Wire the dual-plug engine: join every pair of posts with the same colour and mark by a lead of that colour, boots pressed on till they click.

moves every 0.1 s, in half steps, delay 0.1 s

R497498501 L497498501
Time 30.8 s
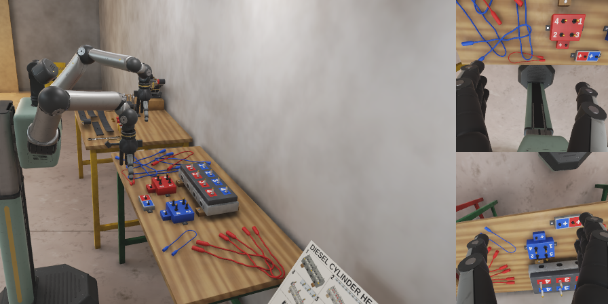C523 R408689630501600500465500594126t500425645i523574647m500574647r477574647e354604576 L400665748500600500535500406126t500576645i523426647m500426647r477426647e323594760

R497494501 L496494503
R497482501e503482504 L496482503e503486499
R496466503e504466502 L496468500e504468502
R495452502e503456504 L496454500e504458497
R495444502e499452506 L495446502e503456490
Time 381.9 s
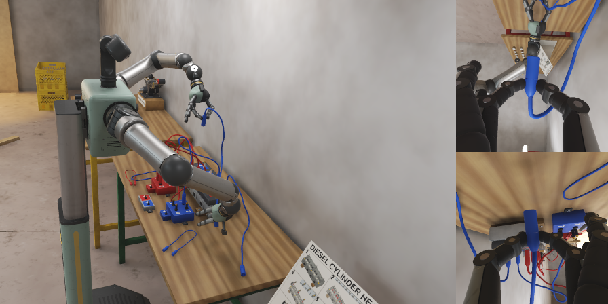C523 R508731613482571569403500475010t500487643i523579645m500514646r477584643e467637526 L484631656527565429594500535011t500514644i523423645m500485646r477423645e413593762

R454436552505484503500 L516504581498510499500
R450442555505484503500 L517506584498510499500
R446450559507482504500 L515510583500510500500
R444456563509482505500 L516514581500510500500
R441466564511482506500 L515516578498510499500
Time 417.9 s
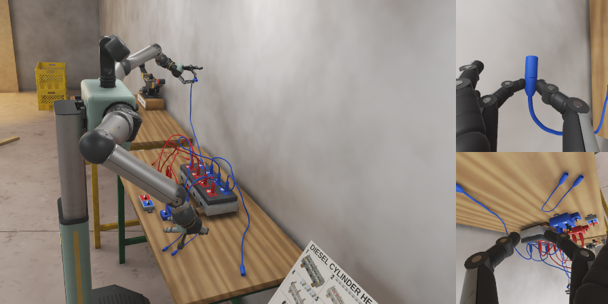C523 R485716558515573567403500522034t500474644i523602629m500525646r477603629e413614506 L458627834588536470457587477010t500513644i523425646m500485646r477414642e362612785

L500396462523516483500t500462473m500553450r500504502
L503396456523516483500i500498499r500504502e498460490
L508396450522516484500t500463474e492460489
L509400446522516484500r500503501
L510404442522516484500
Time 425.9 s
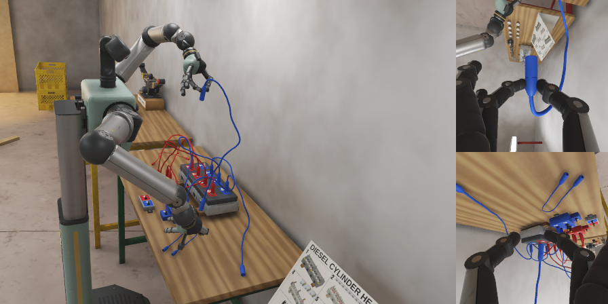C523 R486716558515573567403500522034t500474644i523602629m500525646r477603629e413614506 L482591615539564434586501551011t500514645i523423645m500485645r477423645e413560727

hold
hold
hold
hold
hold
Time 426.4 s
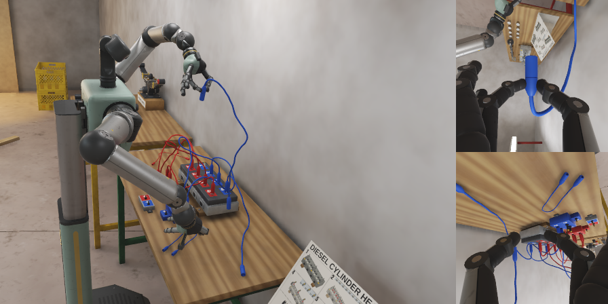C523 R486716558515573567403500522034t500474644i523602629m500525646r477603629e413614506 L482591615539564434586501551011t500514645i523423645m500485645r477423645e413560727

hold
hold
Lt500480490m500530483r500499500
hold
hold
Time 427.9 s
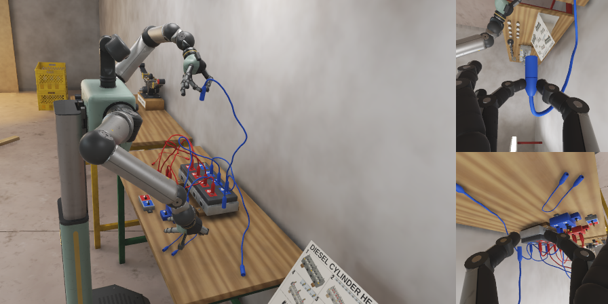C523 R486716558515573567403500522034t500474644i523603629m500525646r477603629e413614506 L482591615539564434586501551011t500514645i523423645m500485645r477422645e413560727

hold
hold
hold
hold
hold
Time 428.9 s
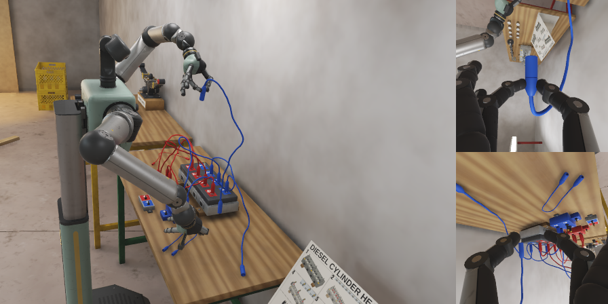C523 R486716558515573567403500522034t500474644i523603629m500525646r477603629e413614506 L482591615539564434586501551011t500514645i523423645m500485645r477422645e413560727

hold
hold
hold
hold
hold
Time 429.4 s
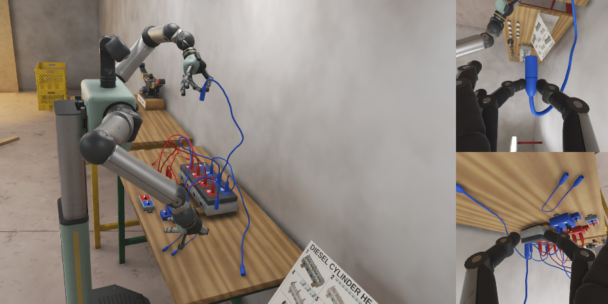C523 R486716558515573567403500522034t500474644i523602629m500525646r477603629e413614506 L482591615539564434586501551011t500514645i523423645m500485645r477422645e413560727

hold
hold
hold
hold
hold
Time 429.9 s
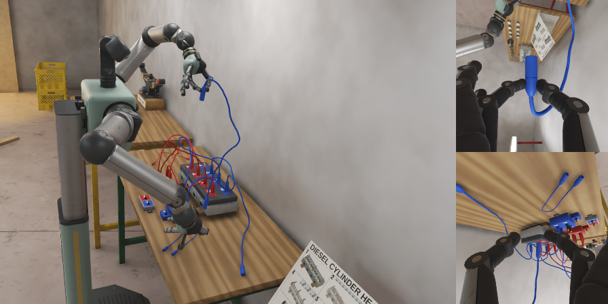C523 R486716558515573567403500522034t500474644i523603629m500525646r477603629e413614506 L482591615539564434586501551011t500514645i523423645m500485645r477422645e413560727

hold
hold
hold
hold
hold
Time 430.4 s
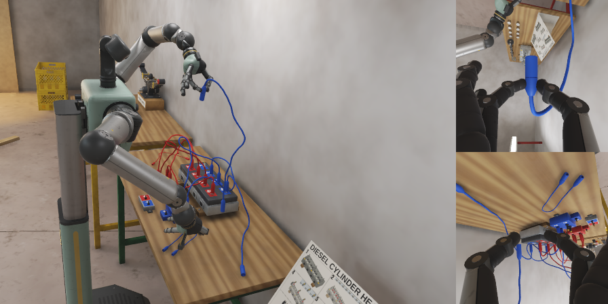C523 R486716558515573567403500522034t500474644i523602629m500525646r477603629e413614506 L482591615539564434586501551011t500514645i523423645m500485645r477422645e413560727

hold
L502512501499502497500
L507528499
L514546499500502500500
L519560499t500478489m500532482
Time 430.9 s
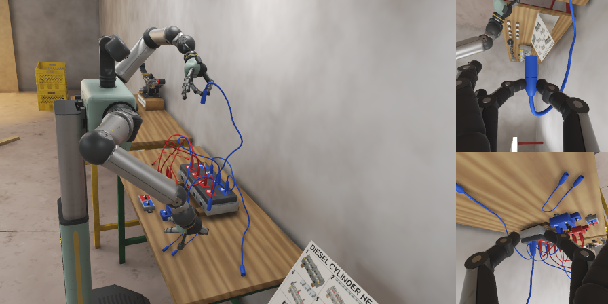C523 R485716558515573567403500522034t500474644i523602629m500525646r477603629e413614506 L484595615539564434586500550011t500514645i523423645m500485645r477422645e414562727

L518566500500502500500t500474485i500499500m500538476e525524500
L516566504501504498500t500470482m500542471
L511564508i500501500r500501500
L509566514500502500500t500476487i500504501m500536478r500504501
L506566519500504500500t500481491i500503501m500530484r500503501
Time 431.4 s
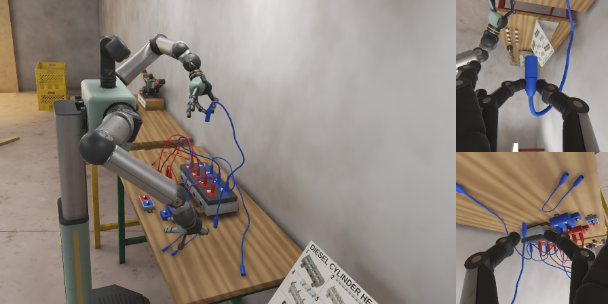C523 R486716558515573567403500522034t500474644i523602629m500525646r477603629e413614506 L489614615537565433588500548011t500513644i523423645m500485645r477423645e421569729

L503564524i500500501r500501500
L500562534502504501500i500498500r500498500e510524524
L494556540502504501500
L491550547500506500500
L486544552500506500500
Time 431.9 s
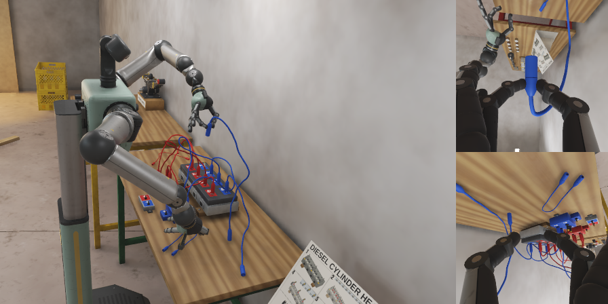C523 R486716558515573567403499522034t500474644i523603629m500525646r477603629e413614506 L490631623534565432589500545011t500514645i523423646m500485646r477423646e425576736

L487528545
L490514531501502498500
L492506514
hold
hold
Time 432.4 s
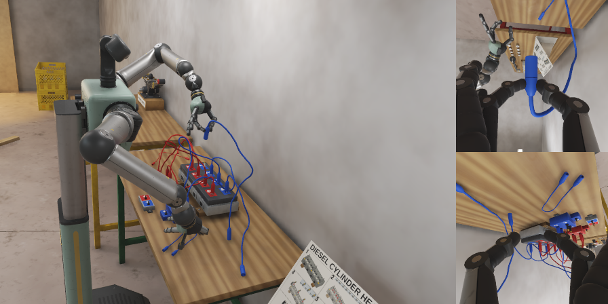C523 R485716558515573567403500522034t500474644i523602629m500525646r477603629e413614506 L488637632532565431591500542011t500514645i523423646m500485646r477423646e423581744

hold
hold
L496496503500500500500
L496498503
hold
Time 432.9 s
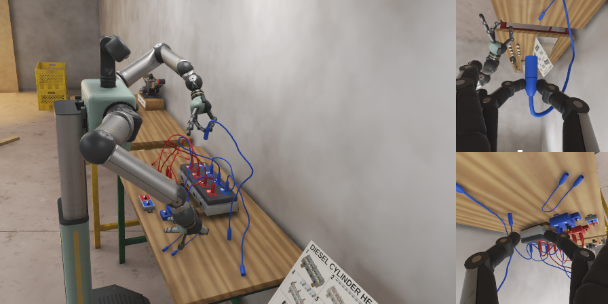C523 R486716558515573567403500522034t500474644i523602629m500525646r477603629e413614506 L488637632532566432591500542011t500514645i523423646m500485646r477423646e423581744

R503500504
R520504518500494500500
R541508533500488500500
R563516552501482498500
R577524564501480498500
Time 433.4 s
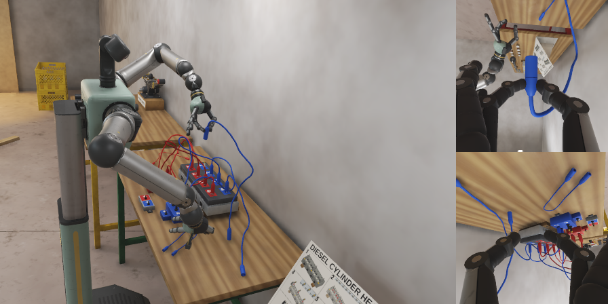C523 R492717562511573568401500516034t500474644i523603629m500525646r477603629e420616506 L488637632532566432591500542011t500514645i523423646m500485646r477423646e423581744

R578530571503478499500
R571534574502478501500
R568538577500480500500
R561540578501480498500
R554546581501480498500
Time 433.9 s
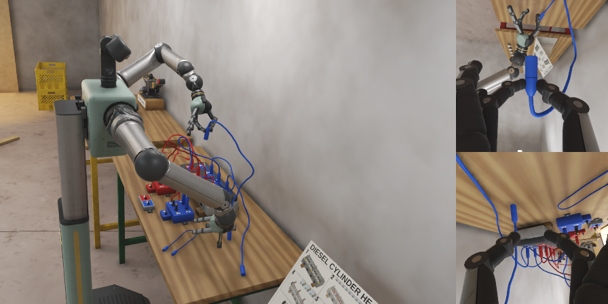C523 R513727582497571570400499496034t500474644i523603629m500525646r477603629e450629514 L489637632532566432591500542011t500514645i523423646m500485646r477423646e423581744

R547552582499482497500
R542556583499484497500
R534554577500486500500e574542578
R519542558500490500500
R508524536499494497500
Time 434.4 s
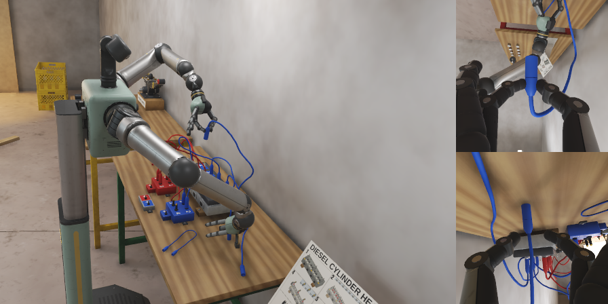C523 R525742604485571569402499480034t500474644i523603629m500525646r477603629e473642533 L489637632532566432591500542011t500514645i523423646m500485646r477423646e422581744

R499510515
hold
hold
R497498501500500500500
hold
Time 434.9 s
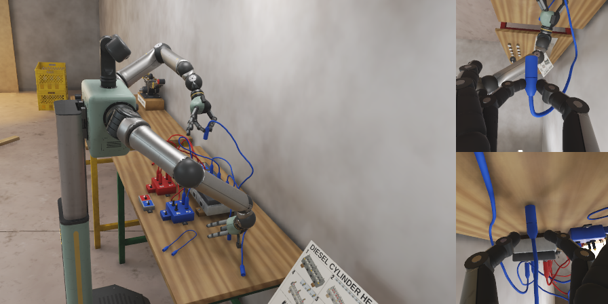C523 R526744607485571569402500478034t500474644i523603629m500525646r477603629e477644537 L488637631532566432591500542011t500514645i523423646m500485646r477423646e422581744

R499500502500498500500
R498502504502490501500
R496504507504484500500
R496508507504482500500
R495508509504484502500
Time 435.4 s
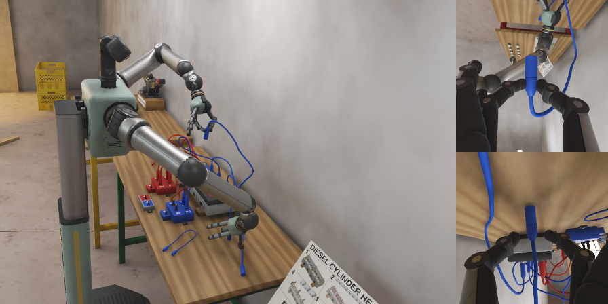C523 R526746608479569569405500470034t500474644i523603629m500525646r477603629e479645541 L488637632532566432591500542011t500514645i523423646m500485646r477423646e422581744

R493510512502490501500
R492512516
R491510513
R493506510
hold
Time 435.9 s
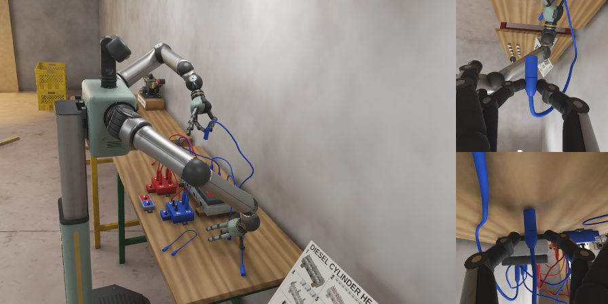C523 R525749611474568568407500464034t500474644i523603629m500525646r477603629e483648546 L488637632532566432591500542011t500514645i523423646m500485646r477423646e422581744

hold
R495498504
R494500506t500501500m500499500
Rt500504500m500496500 Lt500480490i500499499m500529485r500499499
hold
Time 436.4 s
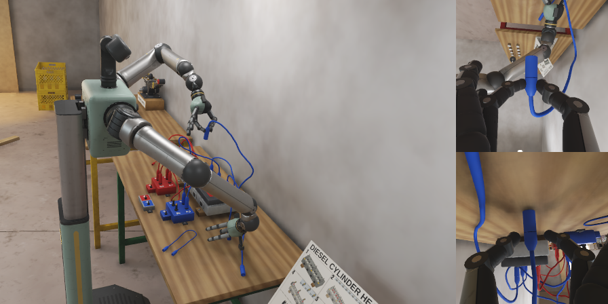C523 R524750612474568568407500464034t500474644i523603629m500525646r477603629e483648547 L488637632532566432591500542011t500514645i523423646m500485646r477423646e422581744

Rm500496500
Rt500504500m500496500
Rm500496500
Rt500504500m500496500
Rt500504500m500496500
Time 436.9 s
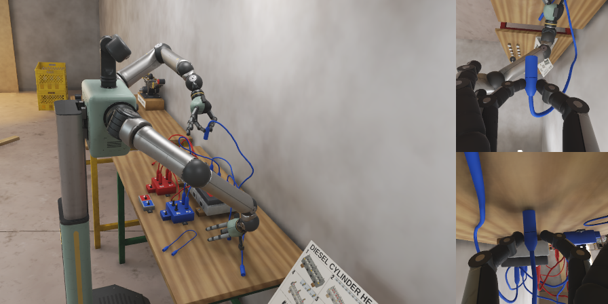C523 R524750612474568568407500464022t500479644i523603629m500519646r477603629e483649547 L488637632532566432591500542011t500514645i523422645m500485646r477422645e422581744

Rm500496500
Rt500504500m500496500
Rm500496500
Rt500499500m500499500r500499501
Rt500515494i500497503m500475488r500496503
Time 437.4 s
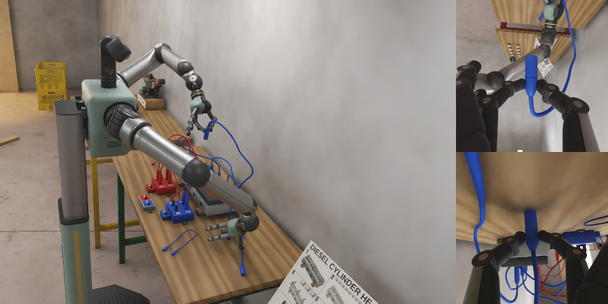C523 R524750612474568568407500464015t500483645i523603629m500515647r477603629e483649547 L488637632532566432591500542011t500514645i523422645m500485646r477422645e422581744

Rt500530483i500495504m500456469r500494505
Rt500540472i500494505m500448451r500494505
Ri500494505m500449453r500494505
Ri500494505m500448452r500494505
Rt500537474i500493505r500493505
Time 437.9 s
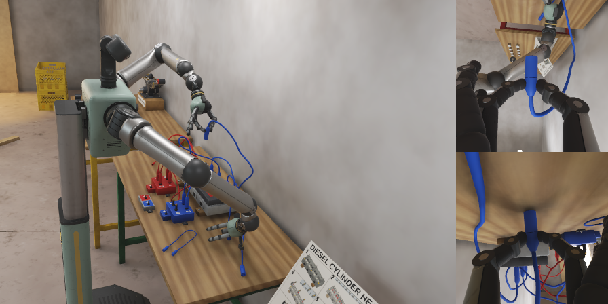C523 R524750612474568568407500464010t500486643i523596634m500513645r477596635e483649547 L488637632532566432591500542011t500514645i523422645m500485646r477422645e422581744

Ri500493505r500493504
Rt500537475i500493504r500493504
Ri500493504r500493504 L495496504
Ri500493504r500493504 L493492521500502500500
R496494503i500493504r500493504 L490488540e479498527
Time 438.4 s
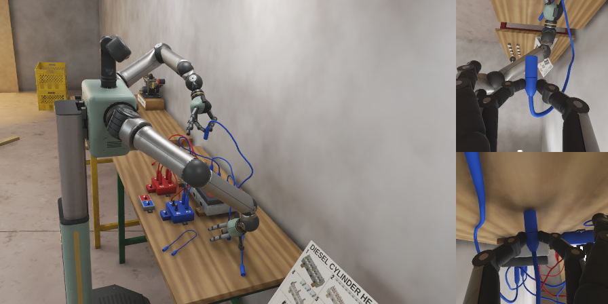C523 R524750612474568568407500464010t500486643i523586641m500513645r477586641e483649547 L488637632532566432591500542011t500514645i523422645m500485646r477422645e422581744

R488478505498506499500i500493503r500493503 L487484566500504500500e464500542
R477456508498512499500 L487480584498506499500e456506553
R460434511498516499500 L488482591498508499500
R447420515498518499500 L488486591500508500500
R439418517500518500500 L489492592500508500500
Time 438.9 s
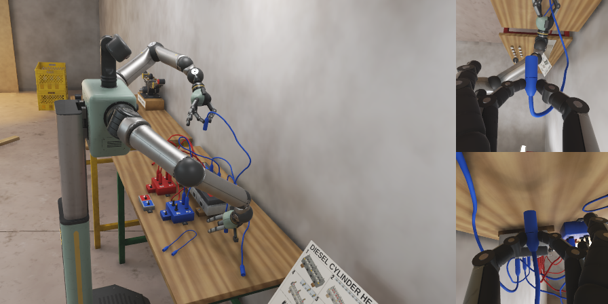C523 R519739614481570569404500473010t500486643i523578644m500513645r477578645e477644537 L486633652528565430593500537011t500514645i523422645m500485646r477422645e412582757

R434422521502516501500 L493494594500508500500
R429430528504512502500 L496498593500508500500
R424436532505512503500 L497500594500508500500e463510528
R420442535505512503500 L497506596500510500500e464508524
R418446535506510501500 L497508594498510499500e471510521
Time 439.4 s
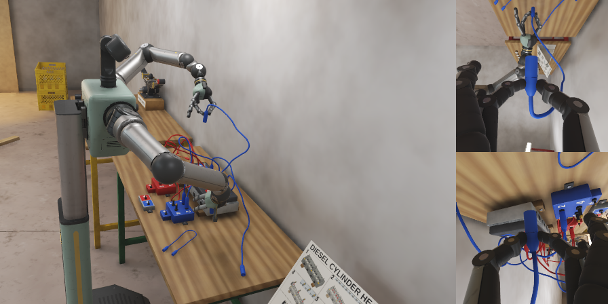C523 R500720621490568573401500487010t500486643i523578644m500513645r477578645e461634521 L485633677523565427595500530011t500514645i523422645m500485646r477422645e400587768

R415452541507508499500 L497512591498510499500
R416458543506508501500 L498514589500510500500
R416466548508510502500 L499520590500510500500
R417476553509510500500 L500524589498510499500
R420488557507510499500 L501530587498510499500
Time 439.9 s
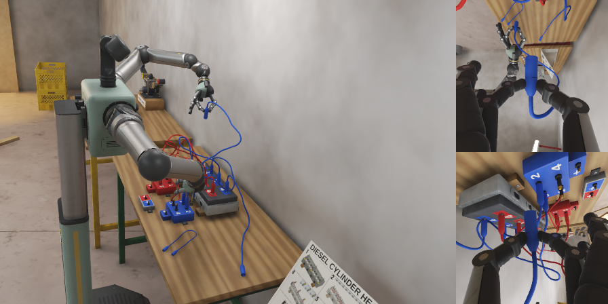C523 R478710633497564577400500497010t500486643i523578644m500513645r477578645e452630515 L485637702516564424598500520011t500514645i523422645m500485646r477422645e393589773

R420498561507510499500 L502534585500512500500
R425516564509510500500 L502542581500512500500
R436534561509510500500 L503544572500510500500t500477488m500532482
R448556559506510501500e558574553 L503540554500508500500i500501500m500532483r500501500
R463566553504508500500 L501526532500506500500
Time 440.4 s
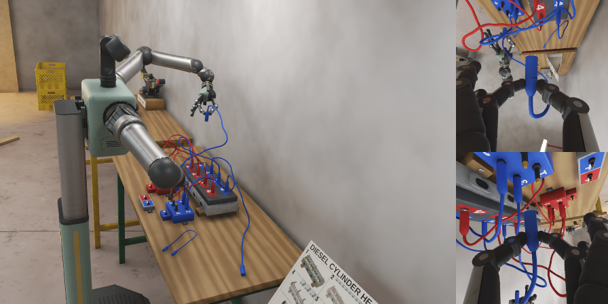C523 R459714650505558581400499506010t500486643i523578644m500513645r477578645e460639521 L486648724508563422599500510011t500514645i523422645m500485646r477422645e395591772

R478558538504506497500 L499512515t500480490m500529485
R487540520503504499500 Li500499500
R492520507 L495498497r500499500
hold
hold
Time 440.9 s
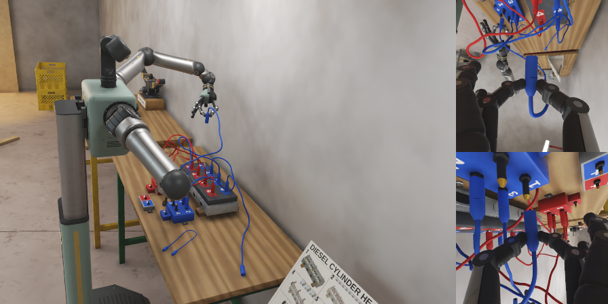C523 R455726658508556582401499510010t500486643i523578644m500513645r477578645e468654531 L486651727506563422600500508011t500514645i523422645m500485646r477423645e397592772

R500500500
hold
hold
R499498497 L499498497
R499500497
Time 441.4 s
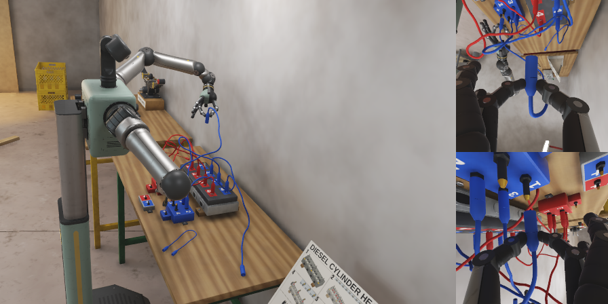C523 R455726658508557582401499510010t500486643i523578644m500513645r477578645e468654531 L486651727506563422600500508011t500514645i523422645m500485646r477422645e397592772

hold
hold
hold
hold
hold
R500508500
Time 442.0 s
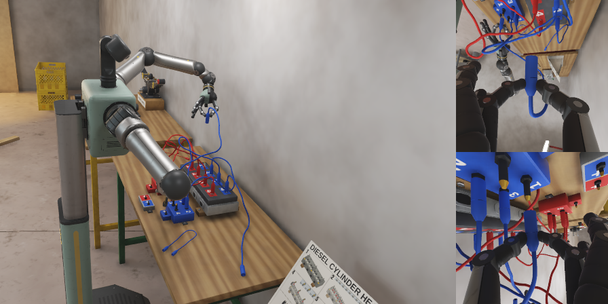C523 R455726658508557582401499510010t500486643i523578644m500513645r477578645e468654531 L487651727506563422600500508011t500514645i523422645m500485646r477422645e398592771

R501520498501500503500
R501522498
R498518499
R497514501i500499501m500447451
R497514501
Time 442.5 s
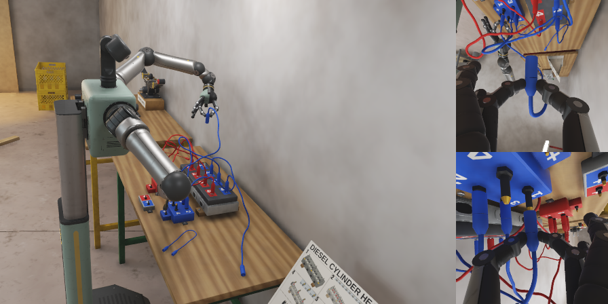C523 R456731657507556582401498510010t500486643i523578644m500513645r477578645e468655532 L487651727506563422600500508011t500514645i523422645m500485646r477422645e398592771

R498508499
hold
hold
hold
R498508499
R498516499
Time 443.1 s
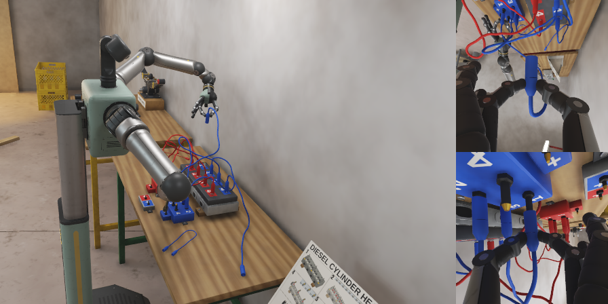C523 R456733657507556582401498510010t500486643i523577645m500513645r477578645e468657533 L487651727506563422600500508011t500514645i523422645m500485646r477422645e398592771

R496520500
R498524499
R498524499
R497526496
R497532496
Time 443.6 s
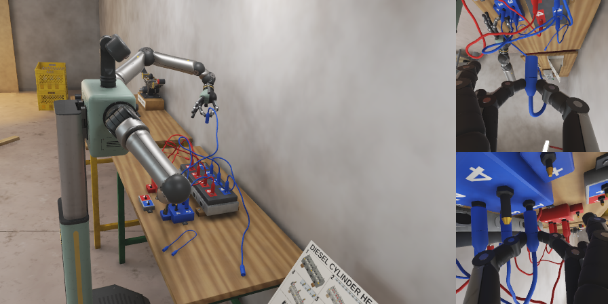C523 R456736658507555583401498510010t500486643i523577645m500513645r477578645e468659534 L487651727506563422600500508011t500514645i523422645m500485646r477422645e398592771

R498530499
R498526499m500447452
R496524498
R496520498
R498518499e509502509
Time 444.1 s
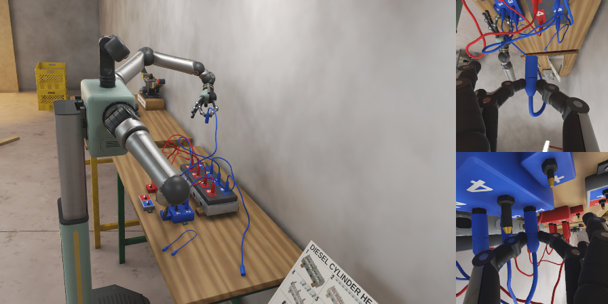C523 R456739658507555583401498510010t500486642i523577645m500513645r477578645e468660535 L486651727506563422600500508011t500514645i523422645m500485646r477422645e398592771

hold
hold
hold
R498510499
R498504499t500529483m500455468
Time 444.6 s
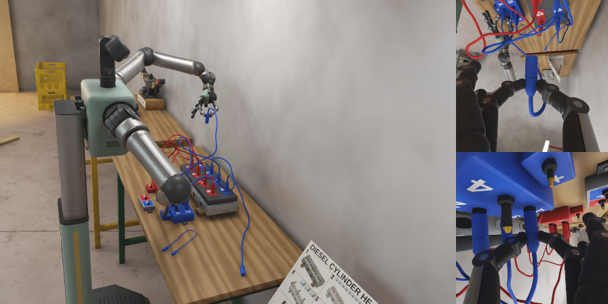C523 R456738658507555583401498510010t500486643i523577645m500513645r477578645e468660535 L486651727506563422600500508011t500514645i523422645m500485646r477422645e398592771

Rt500511495m500482492
Rt500499500m500499500
Rm500499500
R497504501t500499500m500499500
R497502501m500499500
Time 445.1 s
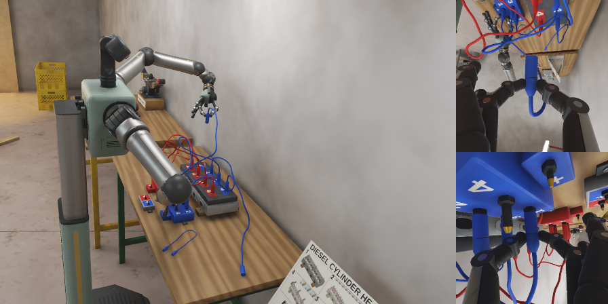C523 R456739657507556582401498510014t500484643i523577645m500515646r477578645e468659535 L487651727506563422600500508011t500514645i523422645m500485646r477422645e398592771

Rt500498500i500502499m500502500r500502499
Rt500492501i500509495m500508500r500509496
Rt500488501i500514492m500511499r500513493
Rt500489502i500514492m500508500r500517490
Rt500495501i500513492r500515490
Rt500499501i500511493r500512491
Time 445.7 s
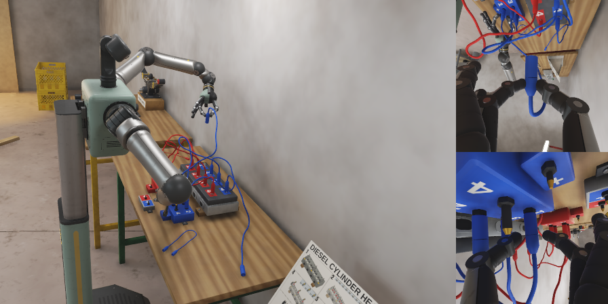C523 R456739658507556582401498510032t500474644i523589639m500524646r477589639e468660535 L487651727506563422600500508011t500514645i523422645m500485646r477422645e398592771

R499496497i500510493r500507494
R499476488500496500500r500504496
R504452475498490499500
R517432450496482498500i500502498r500502499
R533424429493476496500 L497500501
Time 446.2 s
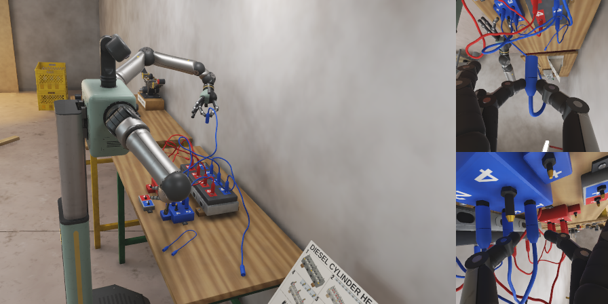C523 R457734655505557582400498507034t500473645i523601631m500525646r477601630e467654532 L487651727506563422600500508011t500514645i523422645m500485646r477422645e398592771

R550432415488472498500 L499508511
R561450410483470498500 L499520522498502499500
R572468407477474497500 L504538536496504498500
R580478409471478496500 L506554544496506498500
R586486412463486494500 L504562543497506501500
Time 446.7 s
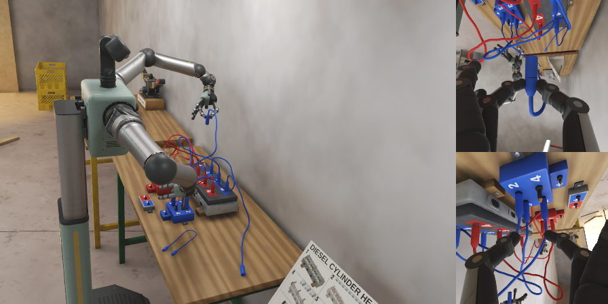C523 R470718632488567573401500483034t500473645i523601631m500525646r477603629e456633518 L487655731505562422600500507011t500514645i523422645m500485646r477422645e400594771

R586490415457492491500 L501564537497508501500
R585496414454496489500 L499568531498508499500
R586502415450502487500 L499570527498506499500
R586506419448504486500 L500570521498506499500
R585510421446506487500e565504548 L500570518498508499500
